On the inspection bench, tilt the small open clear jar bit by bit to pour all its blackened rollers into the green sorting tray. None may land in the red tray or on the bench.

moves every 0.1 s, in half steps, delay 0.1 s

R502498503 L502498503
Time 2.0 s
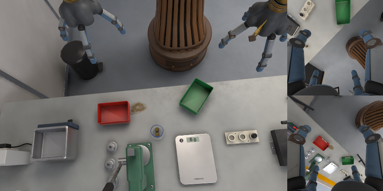C570 R435650362500600500600500508196t500390679i609500679m500609679r391500679e395621449 L582666356500600500400500492195t500610679i610500679m500390679r390500679e536636441

R509500499497498502500t500506500i494500500m500494500r506500500e501490497
R522502494492494502500t500512500i489500500m500489500r511500500e495476503
R538508489486490504500t500511500i489500500m500489500r511500500e493468504
R550516482479486508500t500508500i489500500m500489500r511500500e491464508
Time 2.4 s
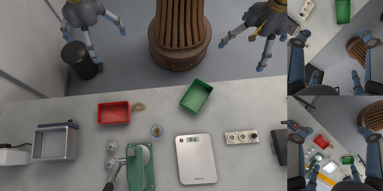C570 R439651360498600495599503512178t500401679i599500679m500599679r401500679e393617450 L582666356500600500400500492195t500610679i610500679m500390679r390500679e536636441

R565528473473482509500t500506500i489500500m500489500r511500500e497466502
R578542467468478509500t500505500i489500500m500489500r511500500
R588558460464474510500t500506500i489500500m500489500r511500500
R592576452460472512500t500507500i489500500m500489500r511500500
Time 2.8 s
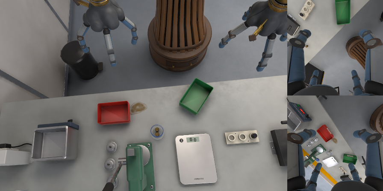C570 R452659353493597476596513524160t500408679i587500679m500587679r413500679e393613450 L582666357500600500400500492195t500610679i610500679m500390679r390500679e536635441

R590584449459472513500t500508500i496500500m500496500r504500500
R587590446460472512500t500508500i496500500m500496500r504500500
R580592443462474511500t500509500i497500500m500496500r504500500
R572596441464476510500t500501500i493500500m500493500r507500500
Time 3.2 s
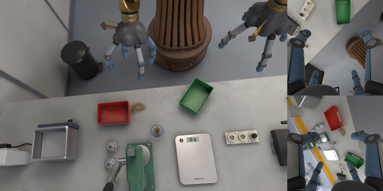C570 R471678340492585449588531537143t500418679i580500679m500580679r420500679e398627446 L582666356500600500400500492195t500610679i610500679m500390679r390500679e536636441

R564598436464476510500t500511500i476500498m500476498r524500498
R556600430466476509500t500501500i499500500m500500499r500500499
R548598425468478509500t500508499i494500499m500494499r506500499
R539592421470482508500t500498499i512500500m500512500r488500500
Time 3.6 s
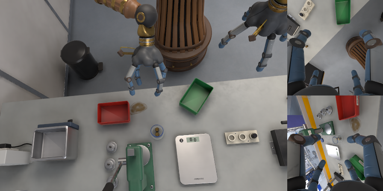C570 R484699323497571429578546543124t500425679i568500679m500568678r432500678e406642443 L582666356500600500400500492195t500610679i610500679m500390679r390500679e536636441

R530580424475484505500t500498500e550556482
R520566432480486505500e545542482
R510548446484490505500
R505532462
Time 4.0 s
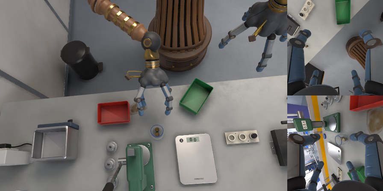C570 R489716305502558419570558543134t500423679i576500679m500576678r424500678e418655438 L582666356500600500400500492195t500610679i610500679m500390679r390500679e536636441

R504518479496498500500
R502506492
R500498500497500499500
hold
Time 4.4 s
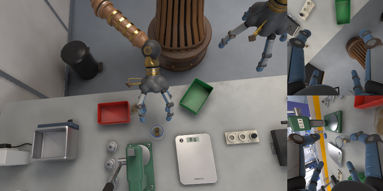C570 R490719302503556418569558543134t500423679i577500679m500577678r423500678e420656438 L582666356500600500400500492195t500610679i610500679m500390679r390500679e536636441

hold
R503500498
R504504491
R505510481
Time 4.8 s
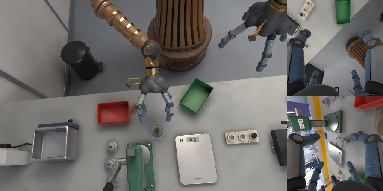C570 R490719301503556417569558542134t500423679i577500679m500577678r423500678e421657438 L582666356500600500400500492195t500610679i610500679m500390679r390500679e536636441

R504516472
R502522464
R504526460498500501500
R503528459
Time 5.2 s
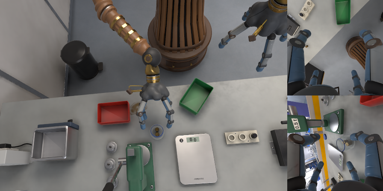C570 R490724292503556417569559542134t500423679i577500679m500577678r423500678e428658433 L582666356500600500400500492195t500610679i610500679m500390679r390500679e536636441

R503530459
R504526463
R504522467i499500500m500499500r501500500
R502516476t500506499i493500500m500493500r507500500
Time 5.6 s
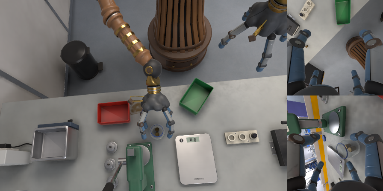C570 R491731283503556417569559542134t500423679i577500679m500577678r423500678e438658428 L582666356500600500400500492195t500610679i610500679m500390679r390500679e536636441

R502512485t500511499i488500500m500488500r512500500
R500506493t500512500i488500500m500487500r513500500
Rt500512500i488500500m500488500r512500500
Rt500511500i488500500m500488500r512500500
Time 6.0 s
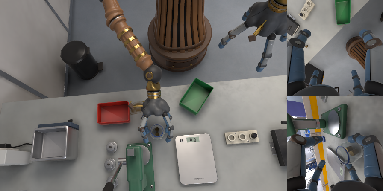C570 R490733280503556417569559542108t500436679i564500679m500564679r437500678e441659427 L582666356500600500400500492195t500610679i610500679m500390679r390500679e536636441

Rt500512500i488500500m500501500r511500500
Rt500499500i499500500m500499500r500500501
R504496502t500499500i496501499m501494499r502500500
Rt500503499i491501498m501485498r507500498
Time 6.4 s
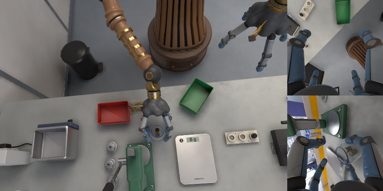C570 R490733280503555417569559542101t500443679i560499679m499563679r444500679e441659427 L582666356500600500400500492195t500610679i610500679m500390679r390500679e536636441

Rt500509498i484501496m501481496r514500496
R500498504t500508498i484502496
hold
R501498506r501500499
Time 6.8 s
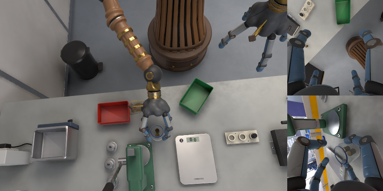C570 R491733280503555417569559542085t500451677i556495678m495555678r456500675e441659427 L582666356500600500400500492195t500610679i610500679m500390679r390500679e536636441

R501498506
R501500506r499500501
R503500505r500500501
R503500505
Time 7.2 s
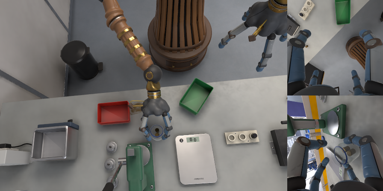C570 R491734281503555417569559542085t500451676i555495678m494555678r456500676e441660427 L582666356500600500400500492195t500610679i610500679m500390679r390500679e536636441

hold
R501498506
hold
Rm506489498
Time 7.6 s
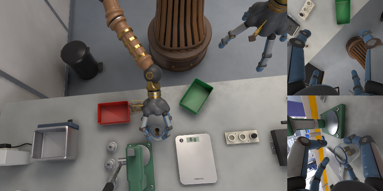C570 R491734281503555417569559542085t500451676i555495678m494555678r456500676e441660427 L582666356500600500400500492195t500610679i610500679m500390679r390500679e536636441

hold
hold
hold
R502494503
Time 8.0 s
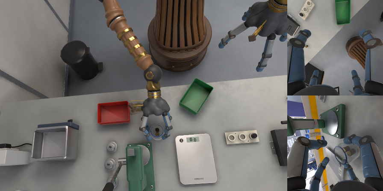C570 R491734281503555417569559542085t500451676i555495678m494555678r456500676e441660427 L582666356500600500400500492195t500610679i610500679m500390679r390500679e536636441

R501484502
R501472502
R503454501
R503440501
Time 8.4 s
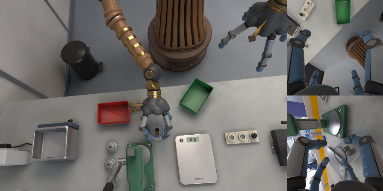C570 R491729281503555417569559542085t500451676i555495678m494555678r456500676e439657427 L582666356500600500400500492195t500610679i610500679m500390679r390500679e536636441

R503436501
R503440501502500499500
R503454501e498466485
R503468501
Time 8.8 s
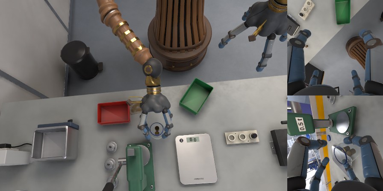C570 R491718281503556417569559542085t500451676i555495678m494555678r456500676e436652426 L582666356500600500400500492195t500610679i610500679m500390679r390500679e536636441

R504484502
hold
hold
hold
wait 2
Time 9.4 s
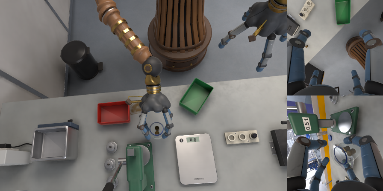C570 R491716280503556417569558542085t500451676i555495678m494555678r456500676e435649425 L582666356500600500400500492195t500610679i610500679m500390679r390500679e536636441

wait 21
R499492503502502492500
R498488504502506480500
R498486508502510468500
R504484514505512457500
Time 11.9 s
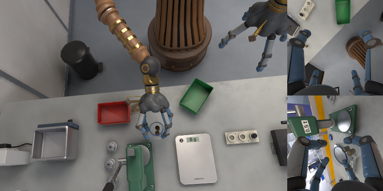C570 R490715281506557418576550540085t500451676i555495678m494555678r456500676e433649426 L582666356500600500400500492195t500610679i610500679m500390679r390500679e536636441

R515482521510514450500
R528484528514516445500
R541488534516518444500
R550492540517518446500
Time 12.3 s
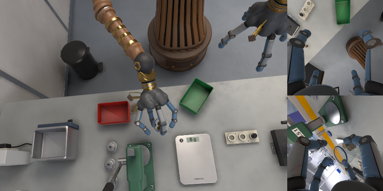C570 R496712286521559422595508531084t500451676i555494678m494555678r456500676e429657432 L582666356500600500400500492195t500610679i610500679m500390679r390500679e536636441

R558496547519518447500
R565498550522518447500e512536516
R569500554525518448500
R572504555528520449500
